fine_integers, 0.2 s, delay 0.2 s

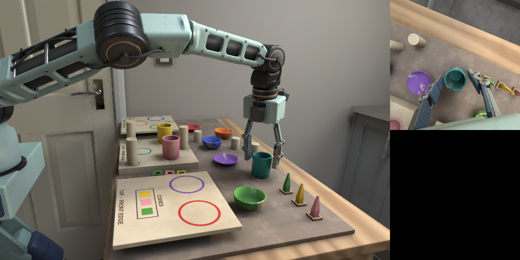R 715 -36 73, 11 8 -99, 58 -81 0, 74. Base. Camera 331 -643 366, 27 92 -30, 96 -28 2
71483,-3604,7289,-29420,-9439,-2069,7362,0,0,0

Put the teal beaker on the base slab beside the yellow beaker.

71511,-3708,7230,-29504,-9471,-2058,5374,-2,15,0
